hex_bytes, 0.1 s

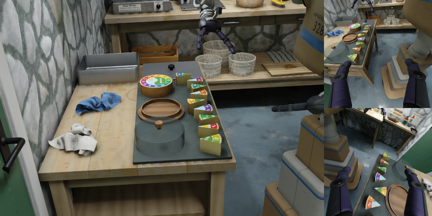R 186 437 1268, 11 55 -82, -92 -25 -30, 126, tips 0 -74 146, 0 74 147. L 358 459 827, -15 51 84, 99 4 16, 126, tips 0 75 146, 0 -74 147. Base. Camera 707, -2 47 88, 100 4 0

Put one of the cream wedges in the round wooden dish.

80680B80B8008008000008008008008008008007F47F87F78008008000008008008008008008008D98D07DF
